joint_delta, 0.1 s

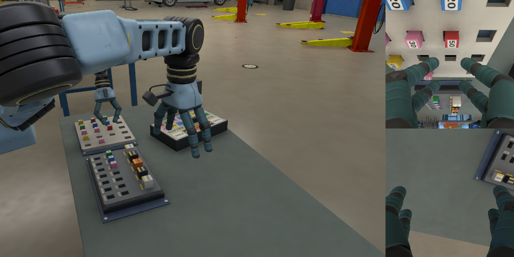R joints 26 121 -18 123 -61 84 110, 332 -396 274, 0 0 -100, 0 100 0, 112, tips 19 -66 131, 19 66 131, -19 66 131, -19 -66 131. L joints 88 54 -111 89 -62 62 5, 468 208 55, -14 -43 -89, 95 -31 0, 28, tips 19 22 131, 19 -22 131, -19 -22 131, -19 21 131. Torso joints 712. Base. Camera -57 -840 599, 61 64 -46, 73 -68 2

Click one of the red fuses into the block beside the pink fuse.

R500500499500500500500500 L489497502473503504477499t500500500i500500500m500500500r500500500 B500500500
